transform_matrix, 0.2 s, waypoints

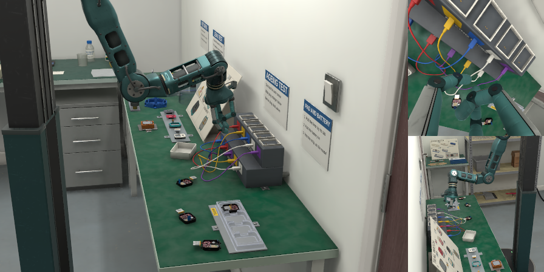R 489 150 169, 31 -6 -95, 30 -94 16, 22, tips 0 -19 147, -18 -11 98, -15 9 153. Base. Camera 383 -1556 775, 1 94 -35, 100 -1 1
matrix: 0.901 0.304 0.311 0.489 0.339 -0.939 -0.065 0.150 0.273 0.164 -0.948 0.169; gripper: 0.022; thumb: 0.000 -0.019 0.147; index: -0.018 -0.011 0.098; middle: -0.015 0.009 0.153
base: 0.000 0.000 0.000

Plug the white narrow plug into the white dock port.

matrix: 0.927 0.145 0.345 0.483 0.183 -0.980 -0.079 0.157 0.326 0.136 -0.935 0.174; gripper: 0.023; index: -0.019 -0.011 0.099
